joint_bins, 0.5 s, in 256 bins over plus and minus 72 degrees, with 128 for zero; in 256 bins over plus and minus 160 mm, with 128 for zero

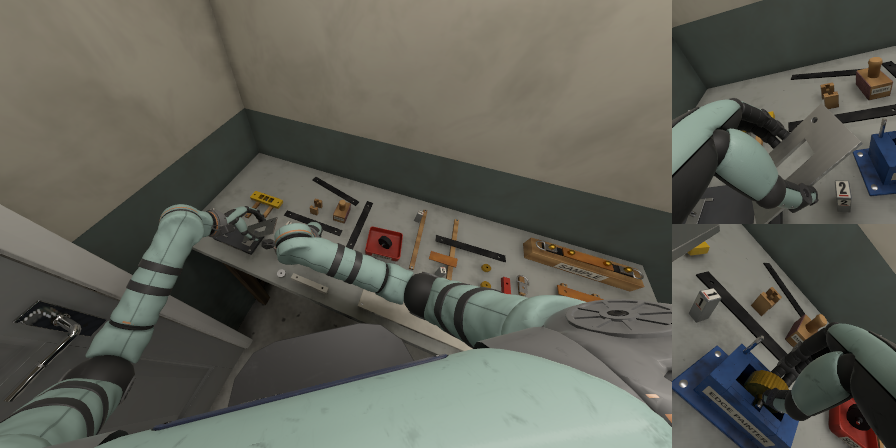R joints 30 4 -50 96 33 -132 132, 419 -17 74, 6 2 -100, 85 -52 4, 10, tips 12 27 104, 16 50 105, 3 50 105. L joints 20 27 -18 100 70 -75 44, 474 127 111, -12 -48 -87, -97 24 0, 51, tips 12 -7 104, 17 -71 105, 3 -71 105. Torso joints 372. Base. Head -12 53. Camera 77 -14 644, 57 -12 -81, -20 -98 1

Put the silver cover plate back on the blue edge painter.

129 130 125 126 128 132 130 0 128 128 128 128 128 128 128 128 128 128 128 128 128 128 128 128 113 128 128 128 128 128 128 128 128 128 128 128 128 128 128 128
